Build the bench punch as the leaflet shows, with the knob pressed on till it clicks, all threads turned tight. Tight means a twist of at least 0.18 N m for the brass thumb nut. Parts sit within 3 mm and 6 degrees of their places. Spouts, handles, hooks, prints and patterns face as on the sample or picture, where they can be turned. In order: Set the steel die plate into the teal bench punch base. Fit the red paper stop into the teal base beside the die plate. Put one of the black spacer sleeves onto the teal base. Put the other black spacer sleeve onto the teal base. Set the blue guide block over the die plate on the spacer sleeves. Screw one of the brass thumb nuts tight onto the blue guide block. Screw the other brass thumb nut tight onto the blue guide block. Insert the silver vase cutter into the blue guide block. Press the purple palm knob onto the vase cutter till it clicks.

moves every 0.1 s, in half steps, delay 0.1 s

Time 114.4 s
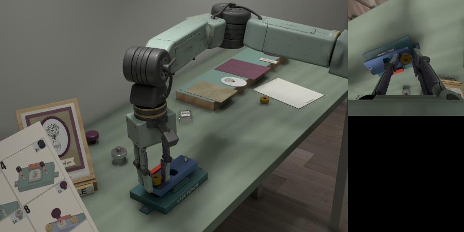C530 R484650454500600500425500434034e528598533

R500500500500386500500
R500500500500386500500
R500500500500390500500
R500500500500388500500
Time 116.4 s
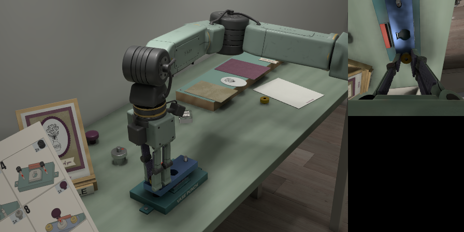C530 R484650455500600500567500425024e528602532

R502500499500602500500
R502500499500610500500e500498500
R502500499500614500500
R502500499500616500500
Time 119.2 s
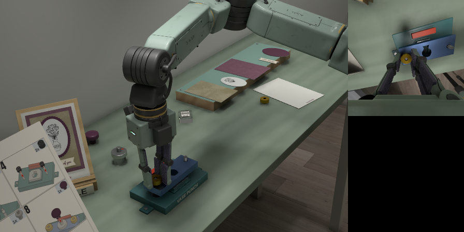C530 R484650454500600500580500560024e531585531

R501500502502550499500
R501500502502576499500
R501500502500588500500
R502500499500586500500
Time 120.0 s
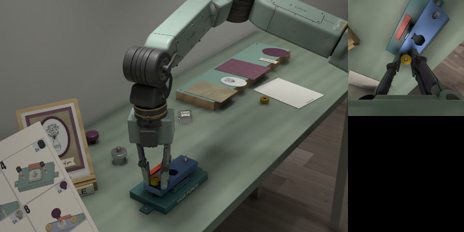C530 R484650455500600501599500488024e532579530

hold
R500500497500504500510
R500500497500504500508
hold
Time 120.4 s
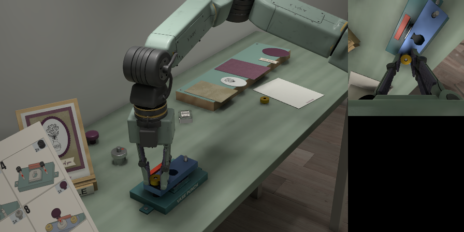C530 R484650455500600501599500486027e532579530

hold
hold
hold
R500492500
R498484501
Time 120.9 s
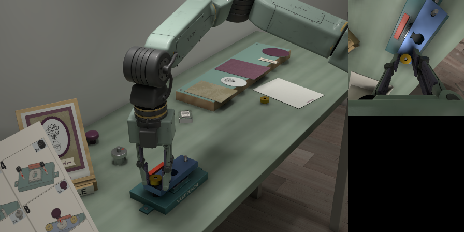C530 R484650454500600501599500485032e532579530

R500472503
R500462507500498500500
R506458523500492503500
R511462544499484506511e524496544
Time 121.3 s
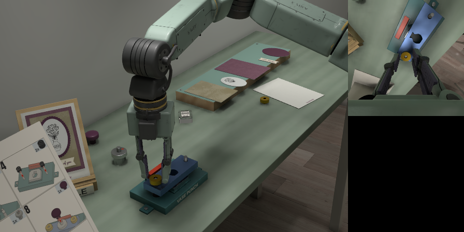C530 R484645455500600501599500486032e534577530

R518474571501476509500e535510571
R521488588502470510500e542532588
R524496603504466512500e556534597
R526500609504464512500e571524597
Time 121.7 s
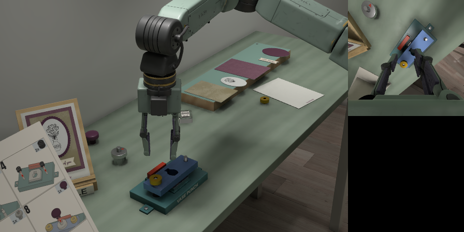C530 R487639468494600501600506502043e541578543

R529502614506462513500e583514593
R531502610506462513500
R539504604509462509500
R549506600511464505500
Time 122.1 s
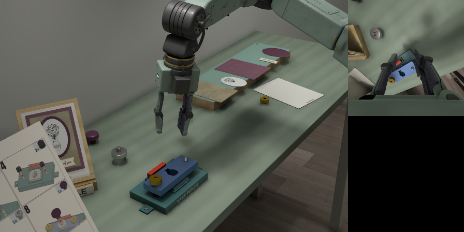C530 R493639491484599501595516528043e557583563

R560506595511464502500
R570506593512462499500
R578506590512462496500e605522546
R581508587513462494500e606518536
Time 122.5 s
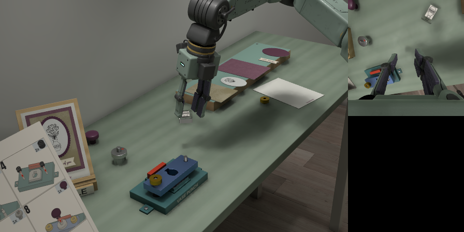C530 R507640513480598503581514556043e584587578

R581508584511464492500e612508527
R582506582511464492500e617508520
R585504582508466490500
R586502577504466488500
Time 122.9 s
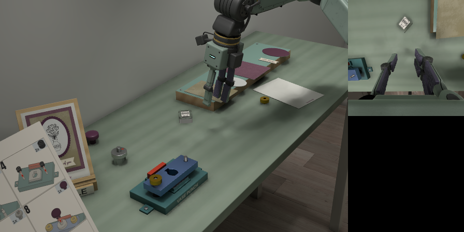C530 R522641529483598506567507574043e602589582

R590500576501468487500
R591500573500468486500
R591498570500468486500
R589498572498470484500e597518478
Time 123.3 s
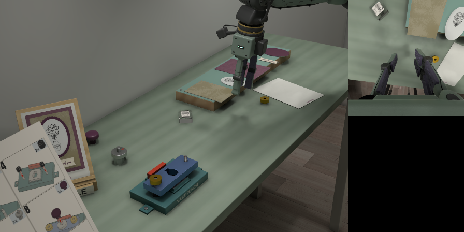C530 R540641544489599504548502588043e626595582

R583502566498472487500e591500470
R570504558496476488500e579478466
R550510540499482491500e555482474
R532514529500488493500
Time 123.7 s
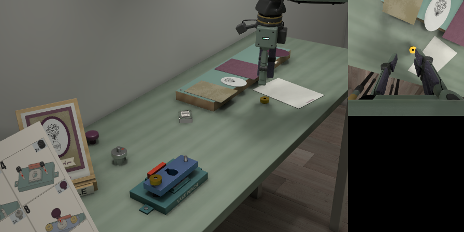C530 R559642559498600500528500596043e648596575

R513518515
R502518506499498498500
R498514501
R498508501
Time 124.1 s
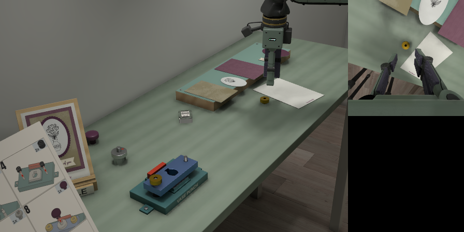C530 R561645562500600500524500597043e650598575

hold
hold
hold
R497508500500494500500
R496516501500488500500
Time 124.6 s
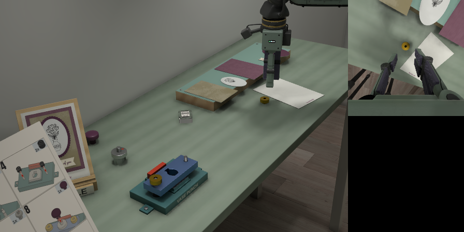C530 R561646562500600500523500597043e650598575

R494530502500482500500
R492538503500478500500
R492542503500480500500
R492540503500488500500
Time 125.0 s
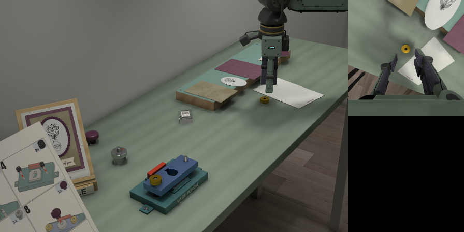C530 R560653562500600500510500599043e648602576

R492538503501494502500
R494532502
R496524501
R497516500
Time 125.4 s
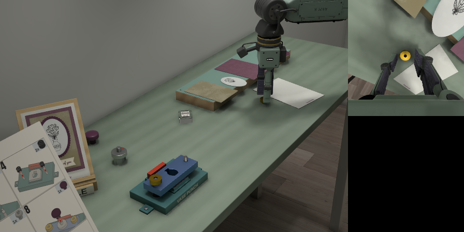C530 R558660563500600500506500600043e648606577

hold
hold
R500500500500500500472
hold
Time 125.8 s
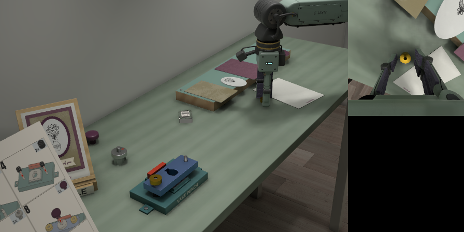C530 R558661563500600500506500600043e647606577

hold
hold
hold
hold
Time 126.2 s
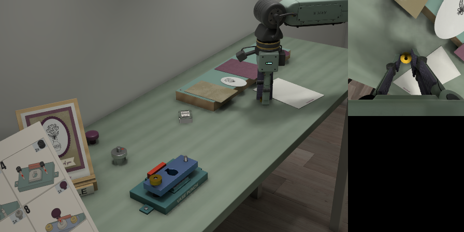C530 R558661563500600500506500600024e647606577

hold
hold
hold
hold
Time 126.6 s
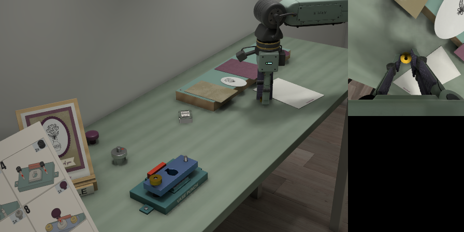C530 R558661563500600500506500600024e647606577

R500494500
R500486500
R499474498
R495462496500498500500
R484456484501492502500
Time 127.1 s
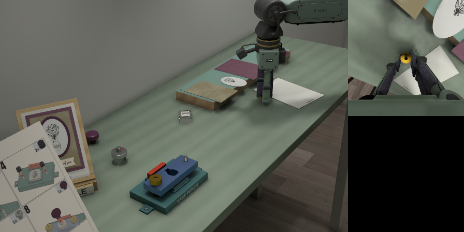C530 R558658562500600500506500600024e647604577

R470456472502486503500
R456464455505480507500
R443472443506474508500
R429480430507466510500
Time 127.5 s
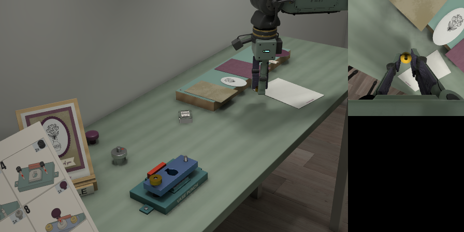C530 R553650557497600502497498600024e641600579

R424486424508464511500e403490522
R426488420508464511500
R430486417507464510500
R437488414505464507500
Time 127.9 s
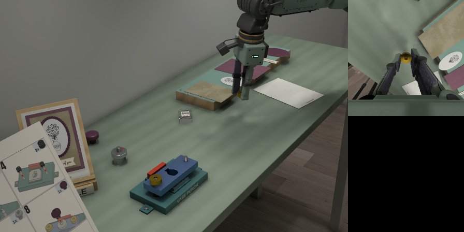C530 R538647542489599506473491596024e622597583

R441488409502462503500
R446490403501462502500
R451490400501464502500
R453490399500464500500
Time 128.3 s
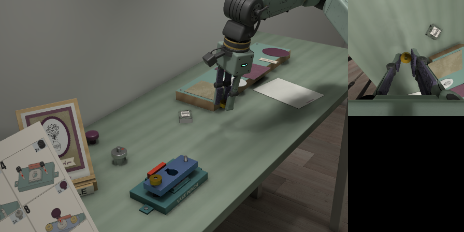C530 R525644523485599506449487585024e599592583

R452490397499462498500e381494464
R449490399500464493500
R447490400500464490500
R446488403502464489500
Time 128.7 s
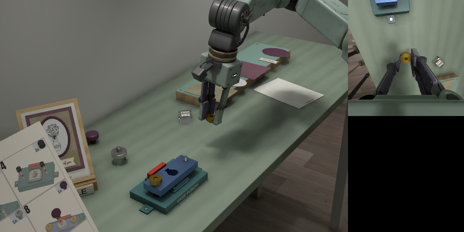C530 R514642499488599502426489567024e568588572

R447490408501466487500
R450494415501470487500
R457500428499474488500
R469508446499480491500
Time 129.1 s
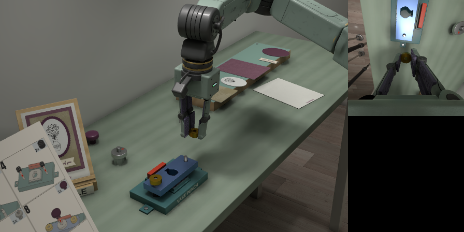C530 R504640483496600501413496550024e552587560

R481516467498486494500
R490520482
R497520495
R500516500
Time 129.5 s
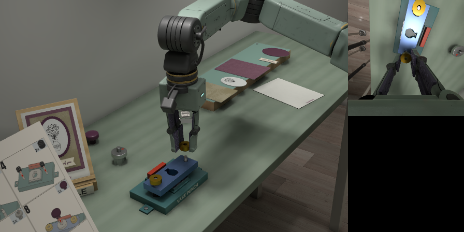C530 R500644474501600501408500540024e544589553

R501510502
R500504500
hold
hold
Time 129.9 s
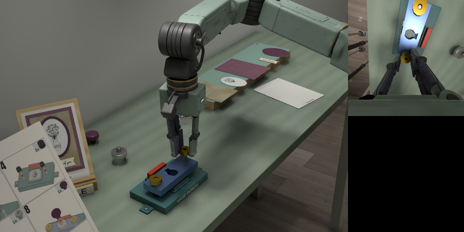C530 R500645475500600500408500540024e544590553

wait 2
R500502500
R501504502
R501506502
R500506500
R500510500
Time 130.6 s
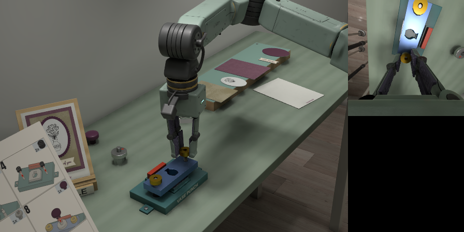C530 R500646475500600500408500540024e544590553

R500512500
R498514501
R498508501
R497504500
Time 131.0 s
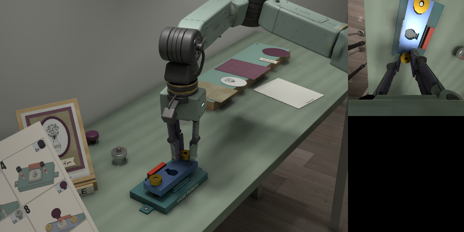C530 R500648475501600500408500540024e544591553

hold
hold
R499502498500516500500
R500500500500532500500
R500500500501548502500
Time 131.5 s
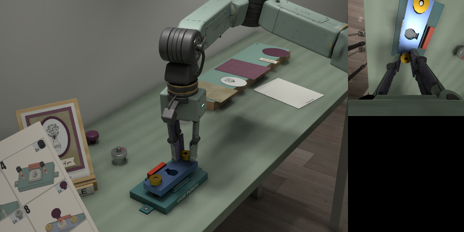C530 R500648475501600500412500547024e544591553

R500500500501560502500
R497500500500578500500e502490499
R497500500501594502500
R497500500501600502500
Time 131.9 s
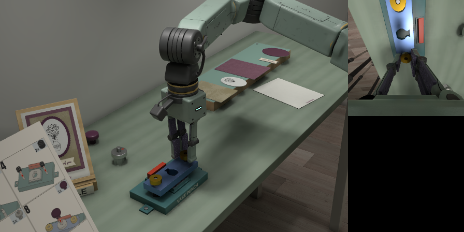C530 R500648475501600500443500582024e544588553

R498500501501602502500
R498500501501604502500
R498500501501606502500
R498500501501606502500e505478494
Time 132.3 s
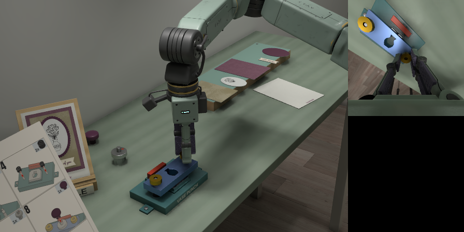C530 R500648475501600500513500599024e546582552

R497500502501604502500e499502498
R497500502503602500500
R497500502503604500500e500492497
R498500504503604500500e497510502
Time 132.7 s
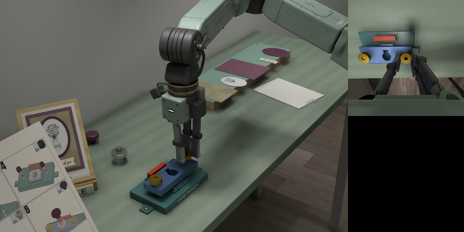C530 R500648474500600500576500565024e546581552

R498500504503604500500
R500500503503588500500
R500500503503568500500
R500500503502540499500
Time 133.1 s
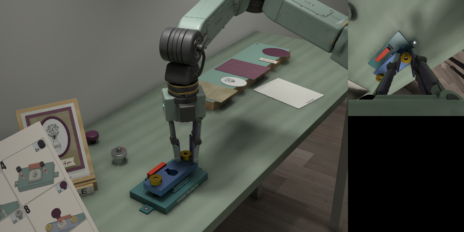C530 R500649474500600500600500509024e546581552

hold
hold
hold
R500500503502500499510
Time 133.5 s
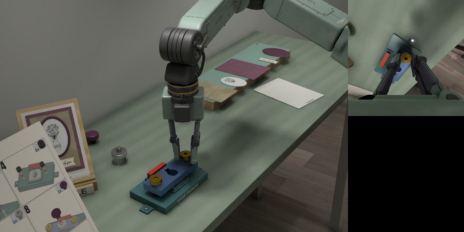C530 R500649474500600500600500491024e547579552

hold
hold
hold
R500500500500484500500
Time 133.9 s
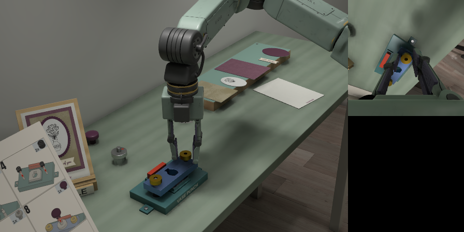C530 R500649475500600500600500491034e547579551

R500500500500458500500
R500500500500432500500e495524506
R500500500500408500500
R500502500500394500500
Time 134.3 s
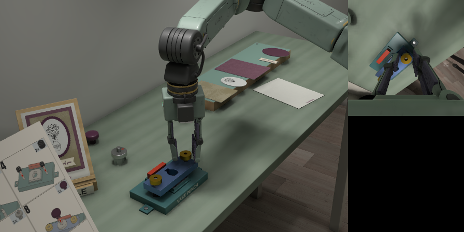C530 R500648475500600500599500517034e546581552

R500500500500390500500
R500500500500390500500
R500500500500388500500e492532503
R500500500500388500500
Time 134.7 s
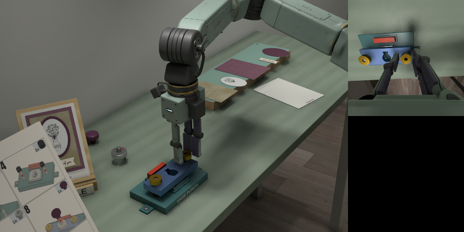C530 R500648475500600500550500587034e544589553

R500500500500390500500
R500500500500390500500
R500500500500388500500
R500502500500390500500
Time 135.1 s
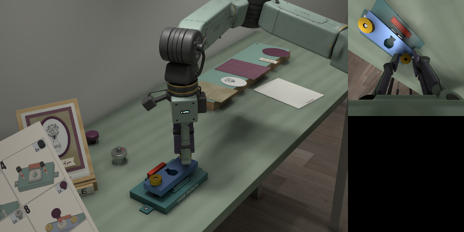C530 R500648475500600500483500599034e543593554

R500500500500390500500
R500500500500390500500e493524497
R500500500500388500500
R501502502502390499500
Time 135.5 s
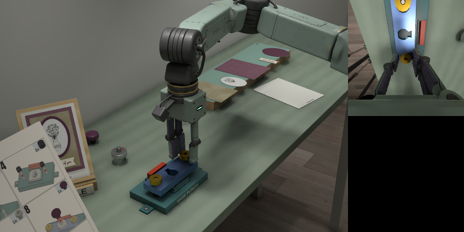C530 R500648475500600500418500558034e542597554

R500500500500388500500
R500500500500388500500
R500500500500390500500
R500500500500392500500e500486497
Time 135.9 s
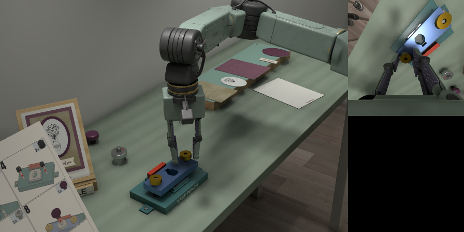C530 R500649475500600500404500472034e542601554

R500500500500390500500
R500500500500390500500
R500500500502390499500
R500500500502388499500
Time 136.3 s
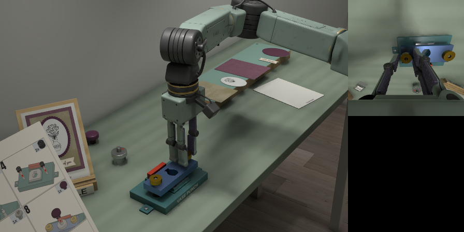C530 R500649475500600500451500413034e542601554

R500500500500388500500e503486500
R500500500499388498500
R500500500500390500500
R500500500500396500500
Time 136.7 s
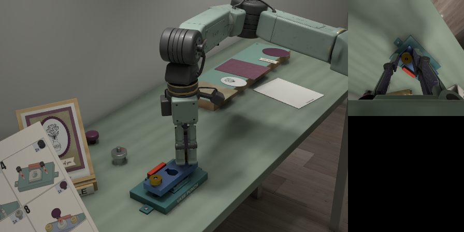C530 R500649475500600500518500402034e542599554

R500500500500416500500
R500500500500442500500
R500500500500472500500
hold
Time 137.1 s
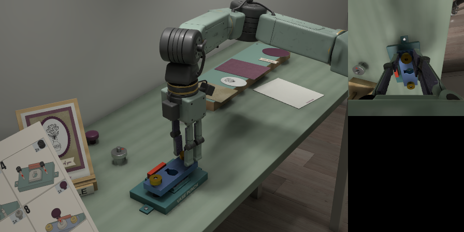C530 R500649475500600500573500431034e541602554

hold
R500500500500500500480
hold
hold
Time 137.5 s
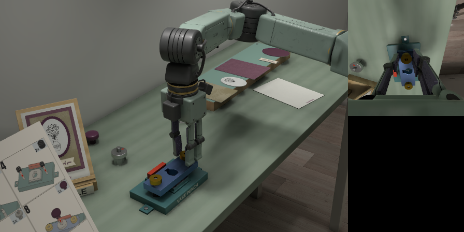C530 R500649475500600500574500432033e542602554

hold
hold
hold
hold
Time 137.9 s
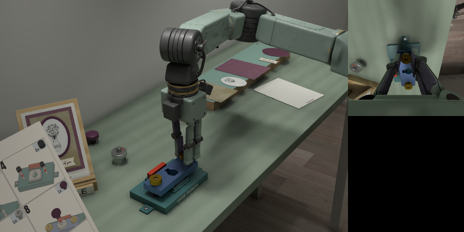C530 R500649475500600500574500432024e541602554

hold
R500500500500516500500
R500500500500540500500
R500500500500568500500
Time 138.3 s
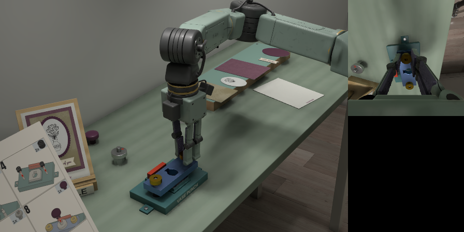C530 R500649475500600500565500424023e542602554

R500500500500592500500
R500500500500606500500
R498500501500610500500
R498500501500614500500
